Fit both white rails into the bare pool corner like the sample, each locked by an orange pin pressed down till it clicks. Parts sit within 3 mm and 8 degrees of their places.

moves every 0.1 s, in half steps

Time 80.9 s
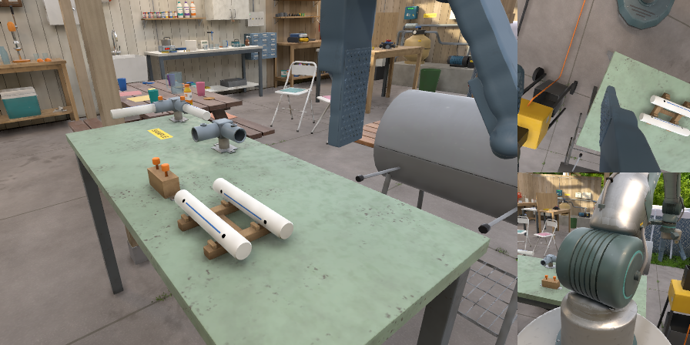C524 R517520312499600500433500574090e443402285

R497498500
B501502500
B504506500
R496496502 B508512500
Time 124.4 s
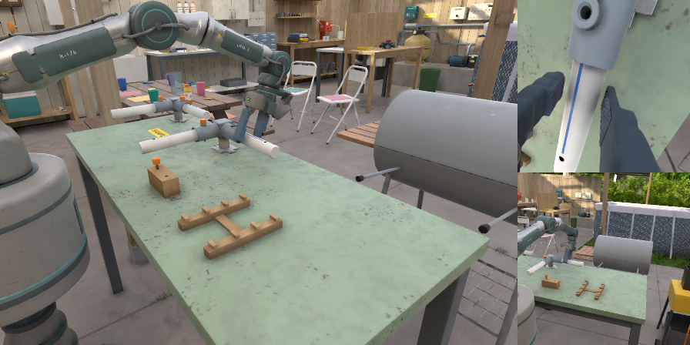C524 R494588504470593478575537555052e436498469

hold
R503476503505500493500
R508454508510500487500
R511424509514500478500
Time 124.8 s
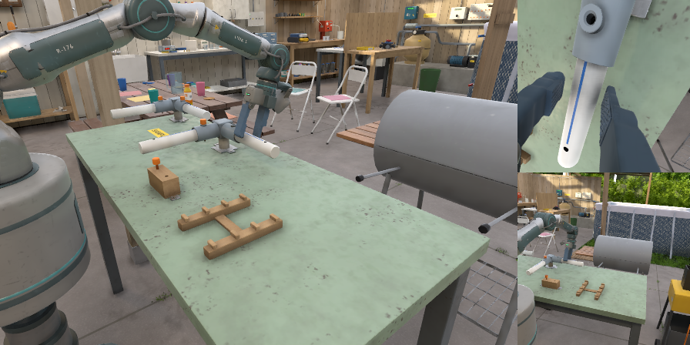C524 R495584504474595481576532556052e435493468

R503414504516500476481
R476418486515500479500
R443436462512500486500
R416458445508500491500
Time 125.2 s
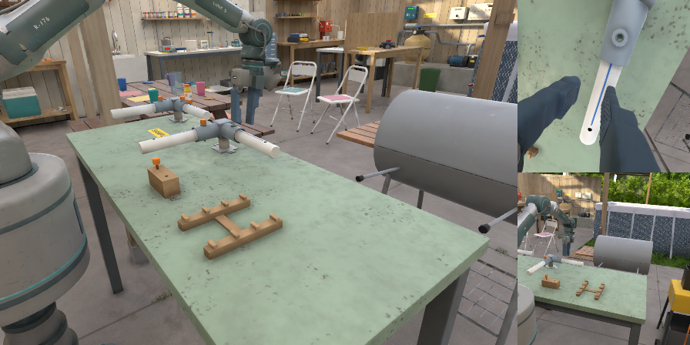C524 R489568500489599492580514559033e424468460

R405472436504500493500
R400482433503500495500
R400482434502500497500
R400480433502500497500
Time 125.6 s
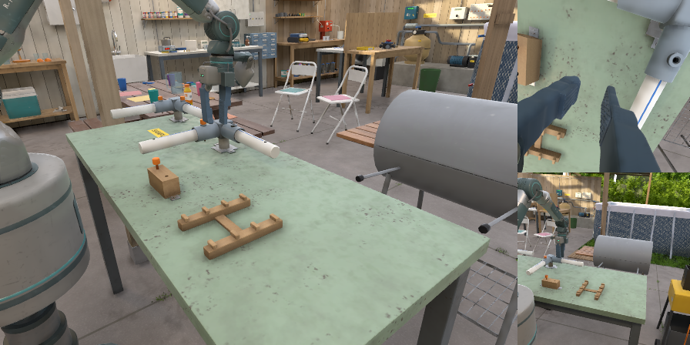C524 R469565487493600495580509559033e409449450

R401480433502500497500
R400482434502500497500
R401482433501500498500
R400482434501500498500
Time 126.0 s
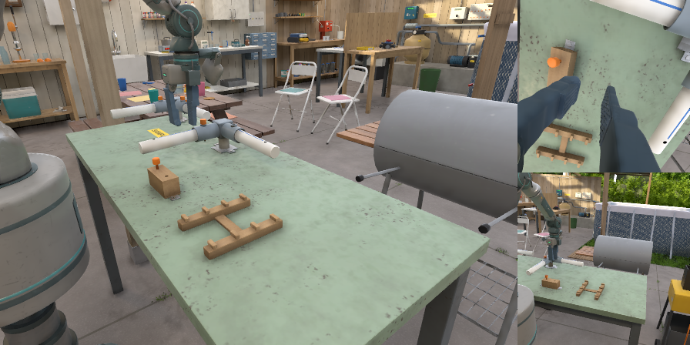C524 R450561474496600497580505559033e392436440

R402486434502500497500
R412510441502500497500
R425536450502500497500
R453552469503500500500
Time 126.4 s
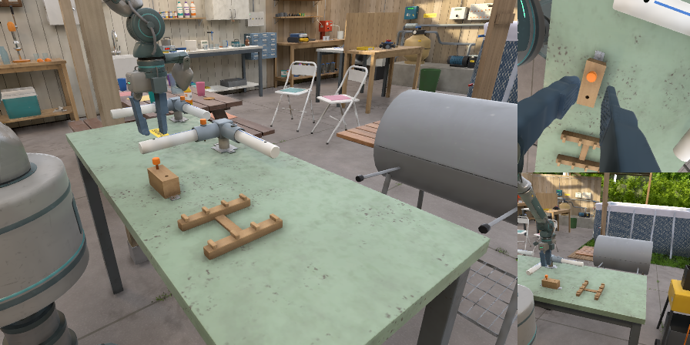C524 R433565463500600499580501559033e379430431

R478550486
R495530496500500500500
R498510499
hold
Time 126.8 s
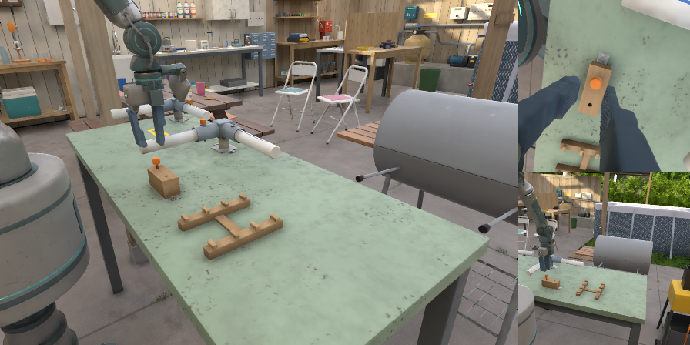C524 R432571462500600500580500560033e382431433

hold
hold
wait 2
R500498500
hold
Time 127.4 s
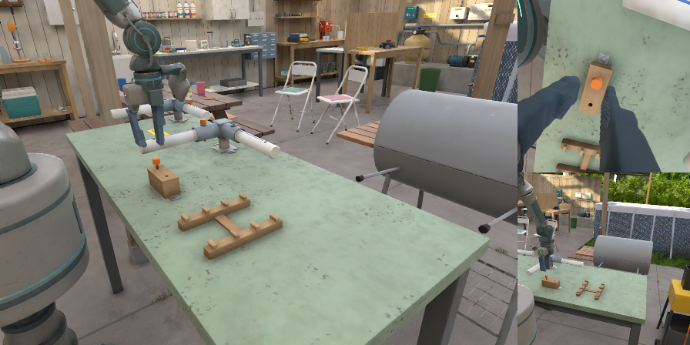C524 R432571462500600500580500560033e382431433

hold
hold
R498514499
R498532496
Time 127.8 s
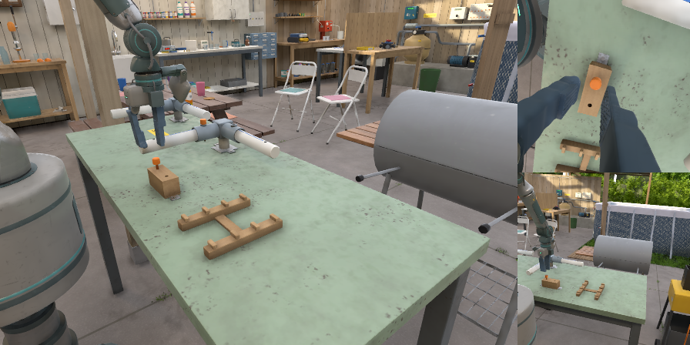C524 R432571462500600500580500560033e383431433

R498544496
R498544496
R498540496
R498536496
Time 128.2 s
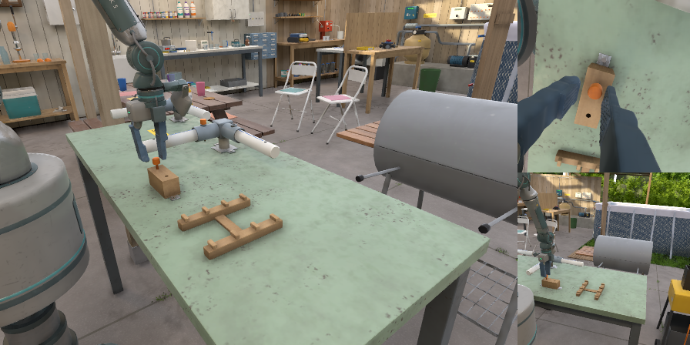C524 R432581461499600499580501559033e390435437

R497526498
R495518496501500498467
R495508496
R495502496
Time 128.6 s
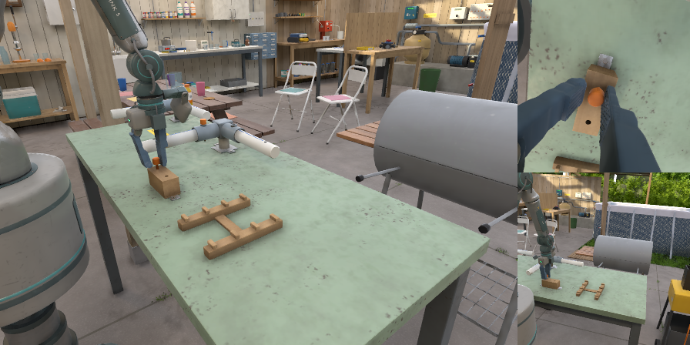C524 R432585461500600500580500559025e393436439

hold
hold
hold
hold
R496478499
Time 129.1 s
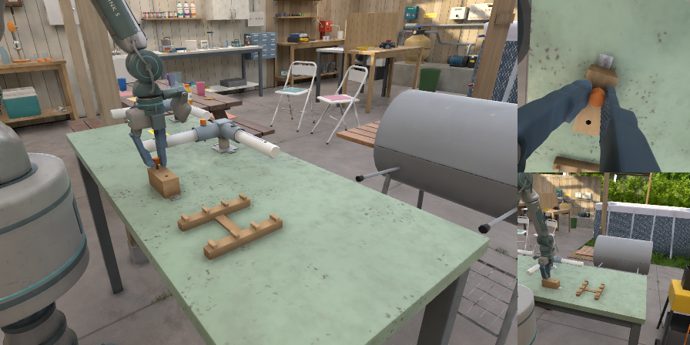C524 R432585461500600500580500559018e393436439

R496458499
R497432498
R498416499
R507402508
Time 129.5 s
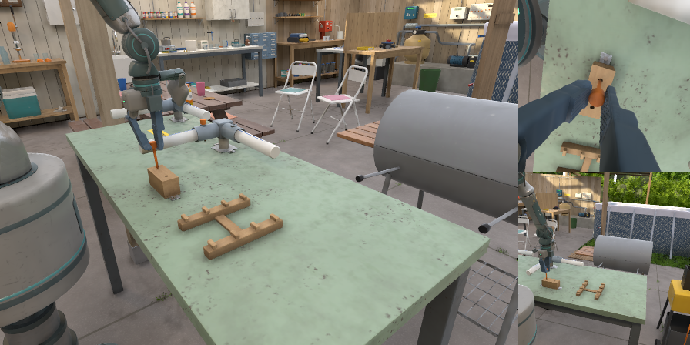C524 R432574461500600500580500560018e384432433

R517404520
R540428547
R560460570
R574484585500500500500
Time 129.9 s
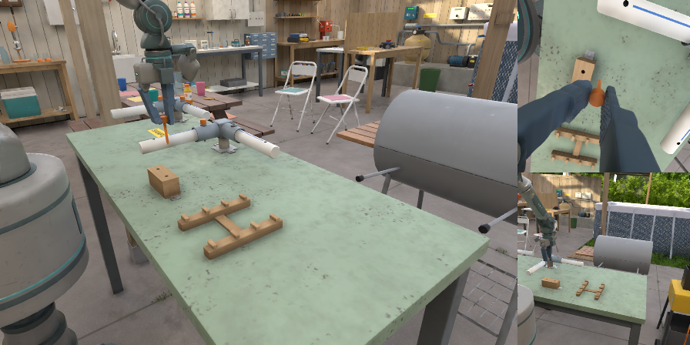C524 R439559469500600500580500560017e380430432

R575492587
R574492586504500498500
R572492585505500496500
R573492586
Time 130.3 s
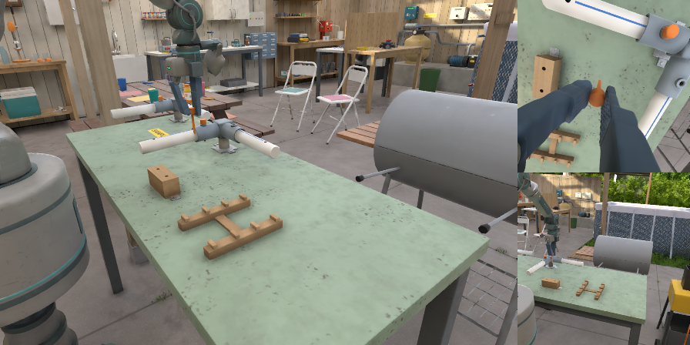C524 R456558489500600501580499559017e391436442

R573492586
R574492585502500497500
R574492585
R572492584
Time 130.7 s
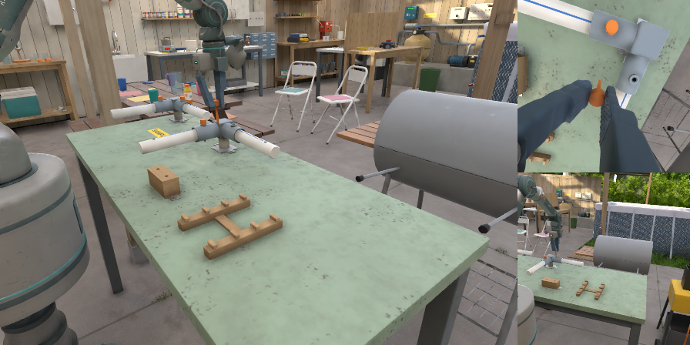C524 R471557506501600501580498559017e402446453

R568494579
R552500561502500497500
R533506540
R512504517
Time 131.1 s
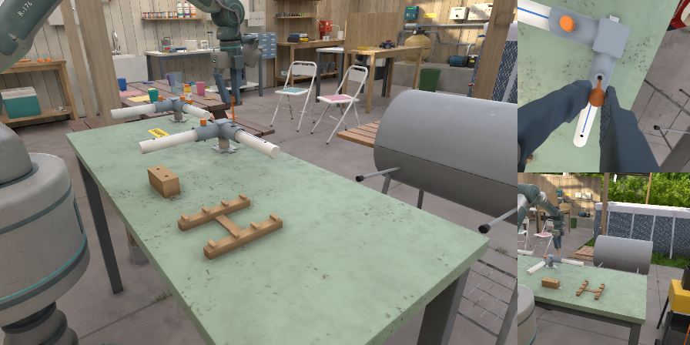C524 R481557517502600502580497559017e410455461

hold
hold
R500496497
hold
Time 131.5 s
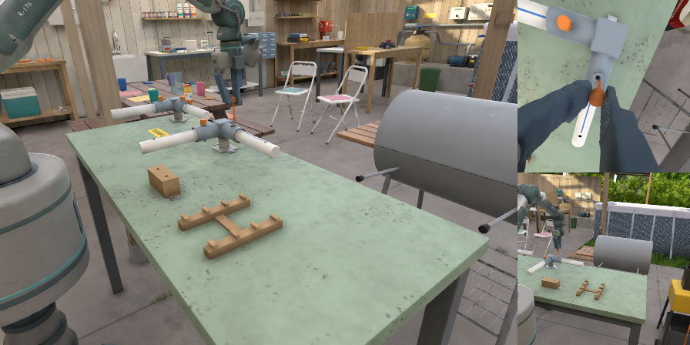C524 R481557518502600502580497559017e410456461

R498502499499500502500
R496506499495500506500
R496512499497500508500
R497518498
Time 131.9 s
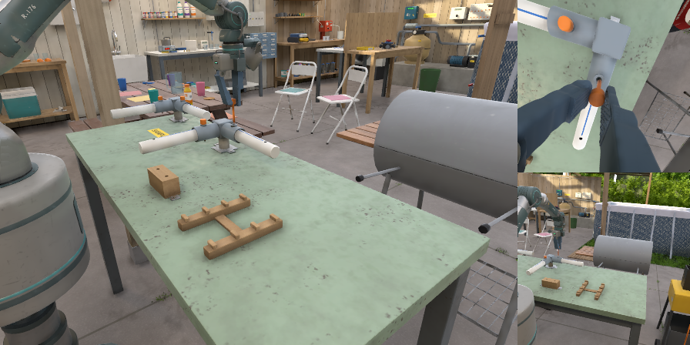C524 R481559518499600500580501560017e412458463

R498522496
R497524498
R498532499
R498544499
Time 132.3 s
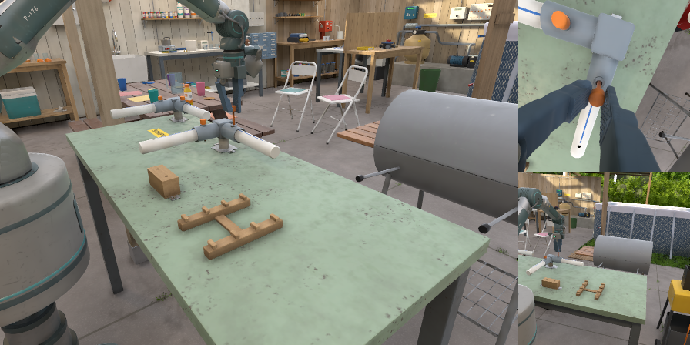C524 R481566517499600500580501559017e414460463

R498548499
R498542499
R497532498
R498524499
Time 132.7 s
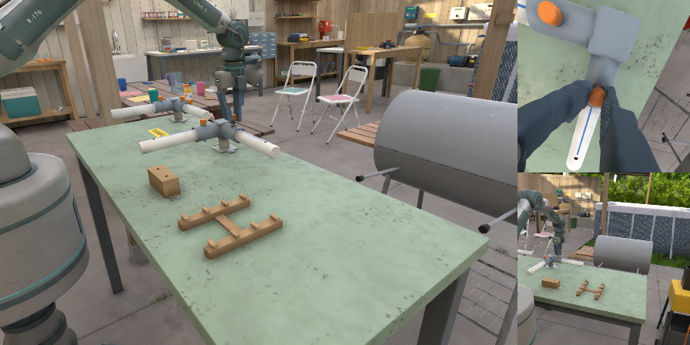C524 R481572517499600501580501559017e416463465

hold
hold
hold
R497506498498500499516
hold
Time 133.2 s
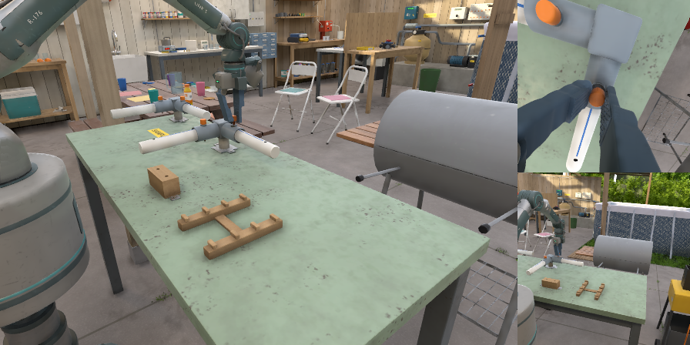C524 R481572517498600500580501559017e416463465

hold
R498496499
R498480499
R502454501
